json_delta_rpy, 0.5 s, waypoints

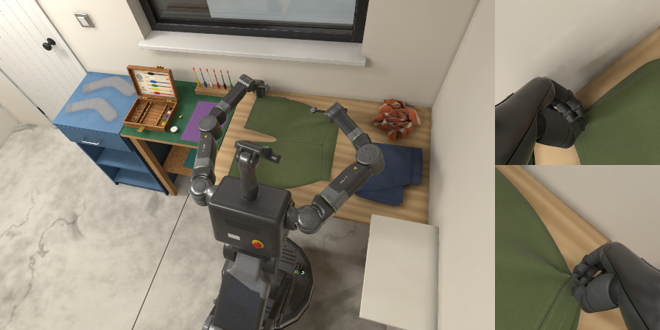R 704 -189 17, 0 0 -100, 100 5 0, 0, tips 17 47 120, 21 61 126, 4 58 124, -12 55 122, -28 57 110. L 796 233 16, 0 0 -100, -100 0 0, 0, tips 18 -46 120, 22 -59 125, 4 -55 124, -12 -54 122, -28 -56 109. Base. Camera -421 -360 1401, 46 31 -83, 34 -93 -15

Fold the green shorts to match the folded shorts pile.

{"right": {"position": {"x": -0.7, "y": -0.6, "z": 2.7}, "rotation": {"roll": -0.1, "pitch": 0.2, "yaw": 0.0}, "thumb": {"thumb_x": 1.9, "thumb_y": 20.1, "thumb_z": -11.1}, "index": {"index_x": -1.0, "index_y": -20.8, "index_z": -7.9}, "middle": {"middle_x": 0.5, "middle_y": -7.6, "middle_z": -3.4}, "ring": {"ring_x": 0.0, "ring_y": -0.9, "ring_z": 0.0}, "little": {"little_x": 0.0, "little_y": -1.0, "little_z": 0.0}}, "left": {"position": {"x": -1.7, "y": -0.2, "z": 4.7}, "rotation": {"roll": 0.1, "pitch": 0.2, "yaw": 0.0}, "thumb": {"thumb_x": 1.1, "thumb_y": -23.1, "thumb_z": -11.9}, "index": {"index_x": -1.8, "index_y": 20.8, "index_z": -7.9}, "middle": {"middle_x": 0.3, "middle_y": 6.0, "middle_z": -2.8}, "ring": {"ring_x": 0.0, "ring_y": 1.3, "ring_z": 0.0}, "little": {"little_x": 0.5, "little_y": 1.6, "little_z": 0.0}}}
